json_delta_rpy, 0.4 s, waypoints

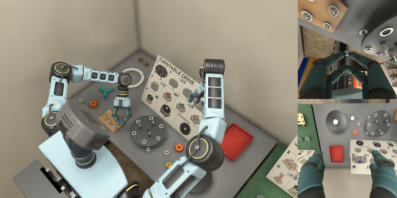R 554 -118 379, 0 0 -100, 0 100 0, 112, tips 19 -66 131, 19 66 131, -19 66 131, -19 -66 131. L 359 232 112, -56 -40 -73, 59 -81 0, 10, tips 18 12 131, 19 -14 130, -19 -7 131, -19 7 131. Base. Camera -69 -455 1310, 42 45 -79, 70 -71 -4

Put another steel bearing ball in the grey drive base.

{"right": {"position": {"x": 0.2, "y": -0.4, "z": 0.0}, "rotation": {"roll": 0.1, "pitch": 0.0, "yaw": 0.0}}, "left": {"position": {"x": 8.5, "y": -60.2, "z": -4.2}, "rotation": {"roll": 0.1, "pitch": -0.3, "yaw": -12.1}, "grip": 0.00, "thumb": {"thumb_x": 0.0, "thumb_y": -2.0, "thumb_z": -0.5}, "index": {"index_x": 0.0, "index_y": 3.3, "index_z": -1.1}, "middle": {"middle_x": 0.0, "middle_y": 3.3, "middle_z": -1.2}, "ring": {"ring_x": 0.0, "ring_y": -3.3, "ring_z": -1.2}}}
